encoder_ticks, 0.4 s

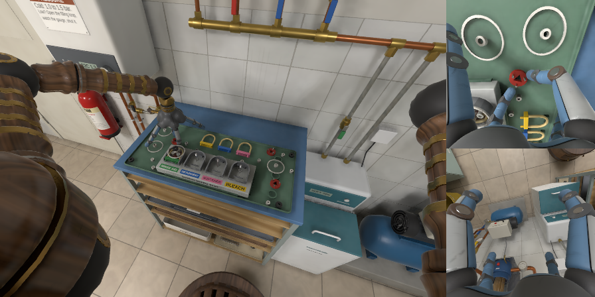R joints 1 96 83 95 -96 -96 -130, 517 -704 260, 0 0 -100, 84 54 0, 195, tips 0 -110 179, 109 0 179, 0 109 179, -109 0 179. L joints 61 99 -116 96 -82 63 74, 673 463 32, 0 0 -100, 72 70 0, 42, tips 0 31 179, 143 0 160, 0 -31 179, -146 0 158. Torso joints 346. Base. Camera 112 26 708, 63 21 -75, 32 -95 0
2065,3137,2991,3133,953,950,565,195,0,-110,179,109,0,179,0,109,179,-109,0,179,2747,3180,725,3135,1112,2763,2893,42,0,31,179,143,0,160,0,-31,179,-146,0,158,346,0,0,2048

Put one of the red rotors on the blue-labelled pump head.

2065,3137,2991,3133,953,950,565,195,0,-110,179,109,0,179,0,109,179,-109,0,179,2744,3178,722,3133,1110,2765,2892,42,0,31,178,147,0,157,0,-31,179,-146,0,158,346,0,0,2048
